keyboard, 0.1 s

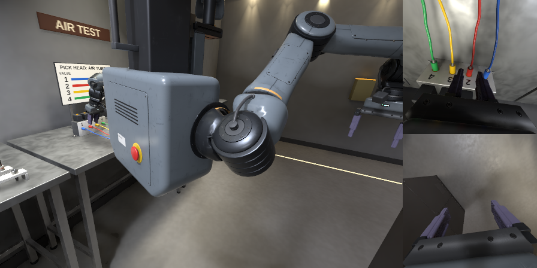R 561 173 537, 0 100 0, -68 0 73, 94. L -682 378 1125, -32 93 15, -41 0 -91, 30. Base. Camera 470, 2 35 94, 100 -7 0

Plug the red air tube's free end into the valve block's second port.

L> d11 r15 s5
